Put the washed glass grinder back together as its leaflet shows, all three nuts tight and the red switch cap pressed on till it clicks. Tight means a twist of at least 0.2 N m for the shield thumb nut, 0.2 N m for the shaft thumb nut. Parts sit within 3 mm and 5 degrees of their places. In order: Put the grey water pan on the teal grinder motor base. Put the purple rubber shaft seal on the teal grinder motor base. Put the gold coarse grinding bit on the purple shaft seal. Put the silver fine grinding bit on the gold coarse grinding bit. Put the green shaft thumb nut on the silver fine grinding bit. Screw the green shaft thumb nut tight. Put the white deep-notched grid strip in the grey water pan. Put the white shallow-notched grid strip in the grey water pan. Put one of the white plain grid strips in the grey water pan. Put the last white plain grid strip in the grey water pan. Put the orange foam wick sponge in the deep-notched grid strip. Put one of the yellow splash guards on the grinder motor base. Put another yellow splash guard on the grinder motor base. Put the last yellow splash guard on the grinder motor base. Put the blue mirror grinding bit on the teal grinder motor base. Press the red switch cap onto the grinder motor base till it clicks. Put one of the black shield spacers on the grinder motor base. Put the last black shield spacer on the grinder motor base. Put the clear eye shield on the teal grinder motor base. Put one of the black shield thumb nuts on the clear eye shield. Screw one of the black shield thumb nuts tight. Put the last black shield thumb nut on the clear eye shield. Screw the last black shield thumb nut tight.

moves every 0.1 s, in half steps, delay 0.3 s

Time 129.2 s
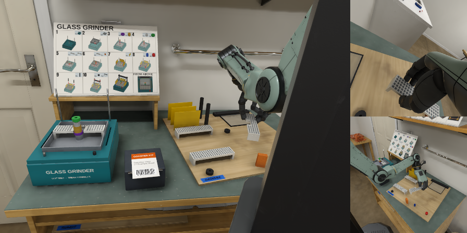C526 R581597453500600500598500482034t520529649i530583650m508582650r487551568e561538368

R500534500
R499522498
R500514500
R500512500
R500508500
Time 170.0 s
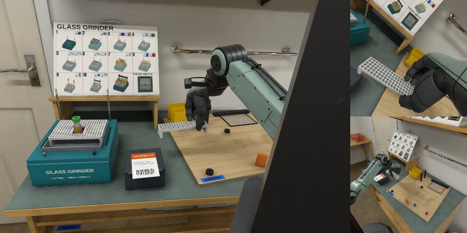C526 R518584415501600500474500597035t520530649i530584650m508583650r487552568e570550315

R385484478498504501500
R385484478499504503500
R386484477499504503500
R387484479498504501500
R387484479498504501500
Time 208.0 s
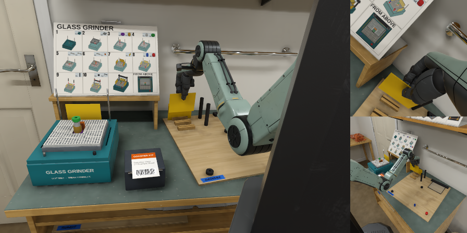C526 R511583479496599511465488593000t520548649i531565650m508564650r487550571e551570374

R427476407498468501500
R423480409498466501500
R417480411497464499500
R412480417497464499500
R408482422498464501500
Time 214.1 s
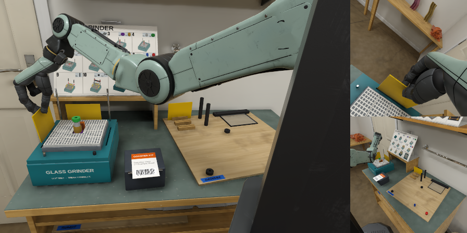C526 R398575410502600502401502483000t518548649i530565649m508564650r487552568e495535371

R507504500500502507500
R509504499499502510500
R506502498499502510500
R503502498500502507500
R502502499
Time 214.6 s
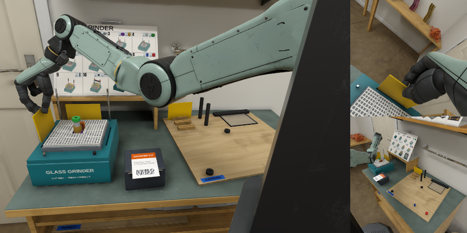C526 R398576410500600502401500484000t518548649i530565649m508564650r487552568e496538370

hold
hold
hold
R500504500
R500508500
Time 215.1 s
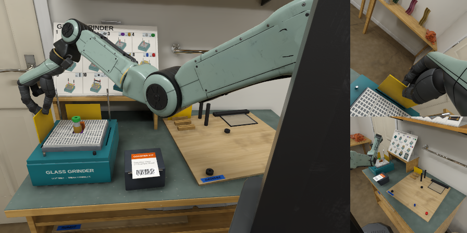C526 R399576409494600502401495485000t518548649i530565649m508564650r487552568e499542369

R500510500
R500510500
R500512500
R502512499
R502510499
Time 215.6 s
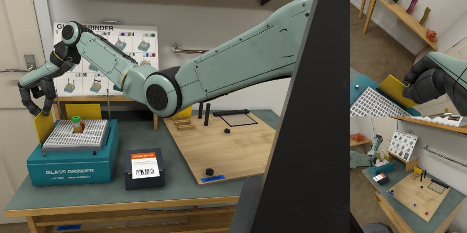C526 R399579410495600501401495485000t518548649i530565649m508564650r487552568e499542369

R500510500
R500510500
R500510500
R500508500500498500500i499494498m500492496
R502504499500494500500
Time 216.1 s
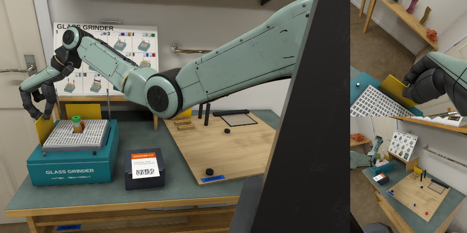C526 R399581410495600501401495485000t518548649i530565649m508564650r487552568e499543369

R502500499500494500500
hold
hold
hold
R500502500t500511496i499495498m499494497
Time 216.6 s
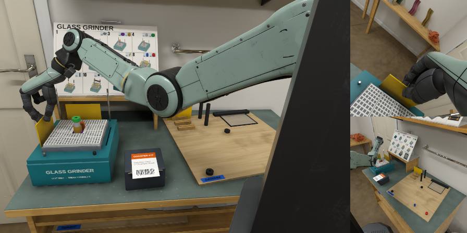C526 R399583409494600501402495482000t519547649i530565649m509564650r487552568e499542369

Rt500504499i500498499m500498499
Rt500499500i500501500m500501500
hold
Rt500499500i500501500m500501500
R500500500500502500500i500501500m500501500
Rt500497500i500503500m500503500
R500500500500502500500
Rr500499501
Rm500502500r500498506
Rt501500500i500499501
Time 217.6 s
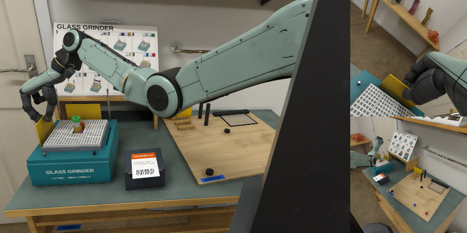C526 R399583409495600501402495483004t519544649i530568650m509568650r487552568e499543369

Rm499500500r500499506
Ri500499500r500499506
Rr500499506
Rr500499504
Ri500501500
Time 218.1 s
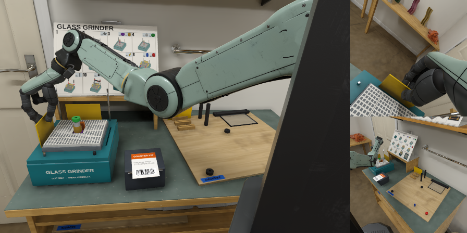C526 R399583409495600501402495483007t519543649i530569651m508569650r487550574e499543369

hold
Rt500499500i500501500m500501500
Rt500496500i500505500m500505500
Rt500495500
hold
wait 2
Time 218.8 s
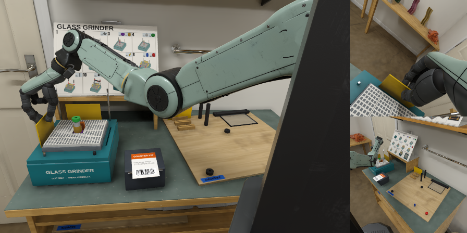C526 R399583409495600501402495483009t519542649i530570650m508570650r487548579e499543369

hold
R503482501
R509464499500502500500
R529454500500508500500
R550456500500512500500
R570470501500516500500m500501500
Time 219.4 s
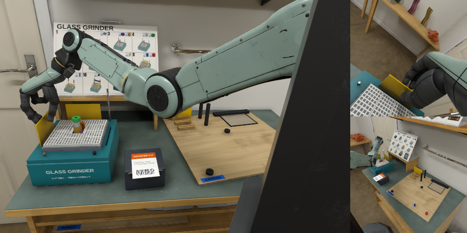C526 R399580410494600501402495483017t519538649i530574650m508574650r487548579e500543369

R582490501499520498500
R592502501499522498500
R602506502500524500500
R612510503500524500500
R618512508499526498500
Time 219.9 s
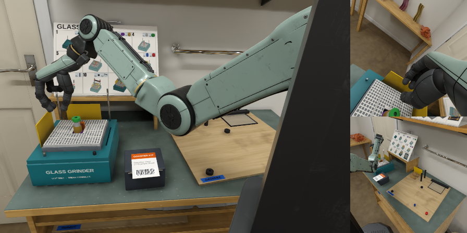C526 R416572410494600503400494498017t519538649i530574650m508575650r487548579e512557365

R617512514499530498500
R615512522499532498500
R615512529499532498500
R612514539499532498500
R607514549499532498500
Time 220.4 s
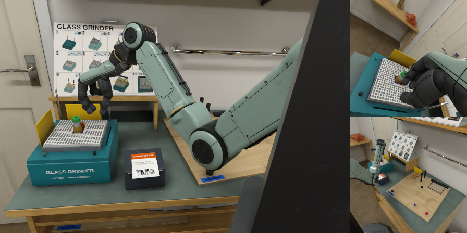C526 R448575412493600505403492524017t519538649i530574650m508575650r487548579e532573358

R600512561501534497500
R595512571501534497500
R587514581500534500500
R580514588500534500500
R570512595500534500500
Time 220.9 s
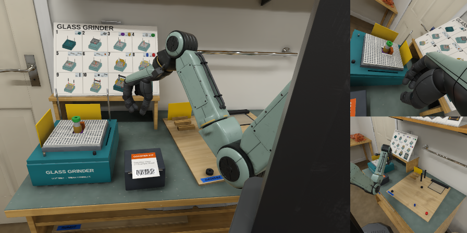C526 R474578424494600506414492551017t519538649i530574650m508575650r487548579e544578355

R562512601502534499500
R553512606503532501500
R547510611503530501500
R542510614503530501500
R537510614503530501500
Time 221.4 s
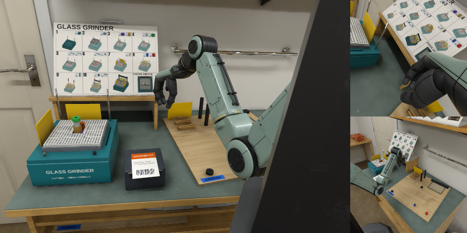C526 R497582452495600507437492577017t519538649i530574650m508575650r487548579e550575364

R533510612503528501500
R529514605503526501500
R525522592503522501500
R520530571503518501500
R513534542503512501500
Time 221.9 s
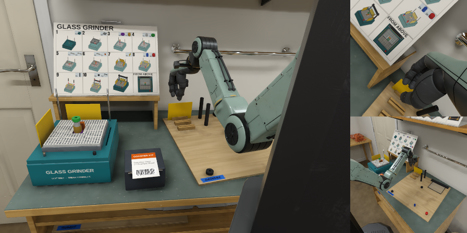C526 R506584480496600508458491590017t519538649i530574650m508575650r487548579e549568377

R505532518
R501520504
R500506500
hold
hold
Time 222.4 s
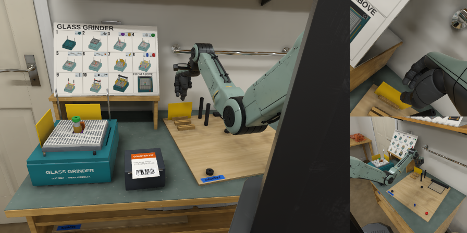C526 R511593496497600508471491595017t519538649i530574650m508575650r487548579e549562384

R501514502502500499500
R499528503
R498536501503500501500
R500534500
R502532499
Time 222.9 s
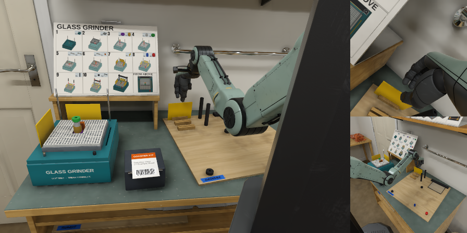C526 R511595496497600509471490595017t519538649i530574650m508575650r487548579e549563383

R500524500t500503500i500498500m500497500
R500514500t500506500i500495500m500494500
R500504500500498500500t500506500i500495500
Rt500506500i500495500m500494500
Rt500505500i500494500m500494500
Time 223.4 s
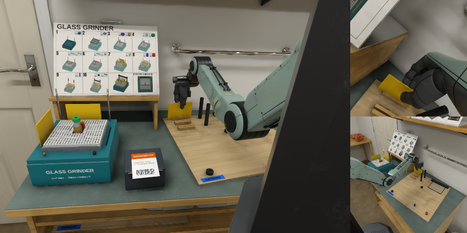C526 R511603496497599510471489595015t519539649i530573650m508573650r487548579e550564382

Rt500505500i500494500m500494500
Rt500505499i500494499m500495499
Rt501506498i499498499m500497498
Rt501512495i499496497m500496496r500500497
Rt502517494i498495497m499494496r500500496
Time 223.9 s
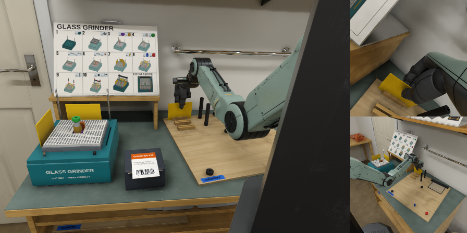C526 R511603496497599510470489595000t519546650i531565651m508565651r487548579e550564382

Rt502515494i499494497
Ri499493498m499492497r500500497
Rr500500497
R500496500r500500497
R500482500r500501497
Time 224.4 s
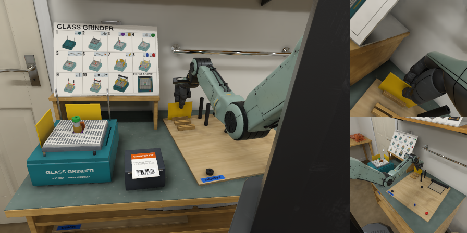C526 R511604496497599510470489595000t520548648i531565650m508565650r487548575e550564382

R499462498r500501497
R498440494
R498424487500496500500r500501497
R493414468500488500500
R491412446499480498500
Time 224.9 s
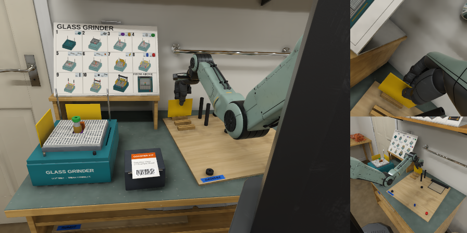C526 R511596496497599511470489595000t520547648i531565650m508564650r487549570e550563383

R485432419499470498500r500502499
R478458397498464501500
R472478389497460499500
R467486388497456499500
R456490390496454501500
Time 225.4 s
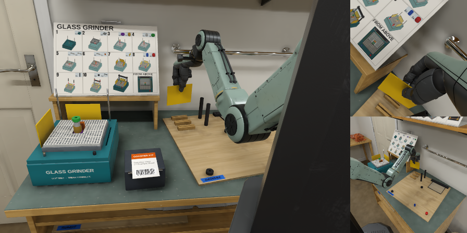C526 R507576478495599511450488586000t520547648i531565650m508564650r487552568e551567378

R449492394496454501500
R439492401497452499500
R428492406497452499500
R420492412496452501500
R414490420496452501500
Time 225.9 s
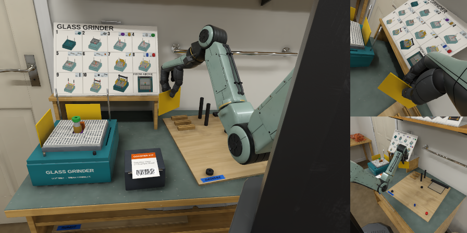C526 R495573449492599508419488557000t520547648i531565650m508564650r487552568e550573368

R406490430498454501500
R399492438498456501500
R396492444498456501500
R398496450498458501500
R409506460498464501500
